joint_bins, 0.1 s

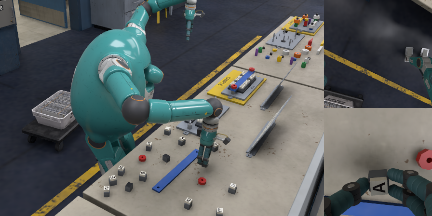R joints 69 87 -63 108 92 -80 145, 427 -375 53, 0 -1 -100, -30 -96 1, 21, tips 0 -19 146, 12 20 147, -12 20 147. L joints -25 93 62 106 -76 114 -73, 276 517 248, 1 0 -100, 3 -100 0, 126, tips 0 75 145, 12 -74 147, -12 -74 147. Torso joints 470. Base. Camera 375 -1540 954, -10 86 -51, 99 14 4

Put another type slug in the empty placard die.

134 125 131 132 130 120 120 13 128 128 128 128 128 128 128 128 128 128 128 128 128 128 128 128 255 128 128 128 128 128 128 128 128 128 128 128 128 128
